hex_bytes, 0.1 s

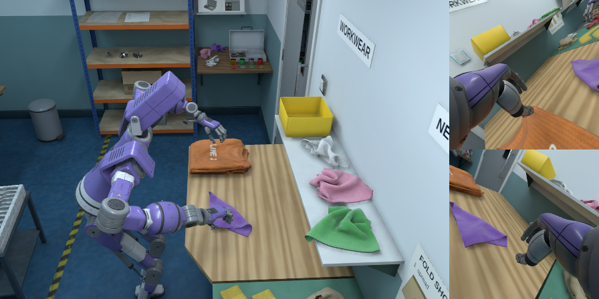R -10 1174 1191, 26 94 21, 73 -33 60, 34, tips 16 24 124, 21 72 125, 4 74 125, -12 75 122. L -30 1152 1794, 37 89 -25, -75 45 49, 41, tips 16 -19 125, 21 -74 126, 4 -75 125, -13 -75 121. Base. Camera 2141, 0 56 83, 100 -1 0

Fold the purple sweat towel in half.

85781783380A7FD8229628008008008008008008008008008008008008587DE83F7D97FF7E1936800800800800800800800800800800800800800800800
